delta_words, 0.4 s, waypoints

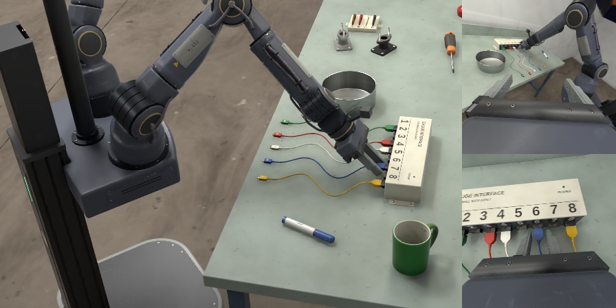R 253 1214 1503, 63 75 -20, -29 -1 -96, 29. L -111 966 1995, 34 31 -89, -86 -28 -43, 110. Camera 1242, -6 60 79, 100 9 0

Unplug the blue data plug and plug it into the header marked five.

R left 1 away 1 close 29
